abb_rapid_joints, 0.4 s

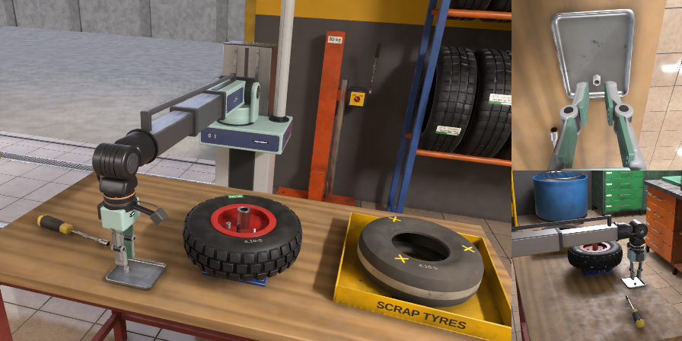R joints 0 91 221 221 0 -91 -89, 951 -1 50, 0 0 -100, 100 -2 0, 18. Torso joints 566. Base. Camera 1614 427 586, -90 -19 -39, -23 97 5
MoveAbsJ [0.0,91.4,220.6,220.6,0.0,-91.4,-89.1], vmax, fine, tool0;
g_MoveTo 18.3;
Set_torso [565.8];
Set_base [0.0,0.0,0.0];

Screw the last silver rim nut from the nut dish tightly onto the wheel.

MoveAbsJ [0.1,89.9,220.6,220.6,0.0,-89.9,-88.6], vmax, fine, tool0;
